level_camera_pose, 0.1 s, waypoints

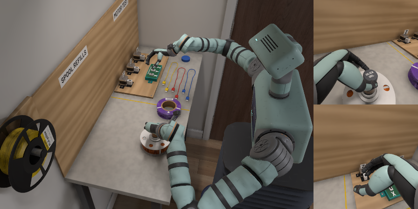R -28 787 1132, -56 71 -43, -61 0 79, 34, tips 12 15 105, 18 62 105, 4 63 105. L -7 875 792, 12 74 66, 99 -1 -17, 18, tips 12 -16 104, 12 -56 105, 6 -38 53. Base. Camera 1839, 0 68 73, 100 0 0
R493697533444571457439500579034t500500500i500500500m500500500 L498719448512574566599499483018t500500500i500500500m500500500 B500500500

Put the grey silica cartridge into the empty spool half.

R493697533444571457439500579035t500499499i500499500 L498719447513569571599499483003t501489498i502510498m500500501
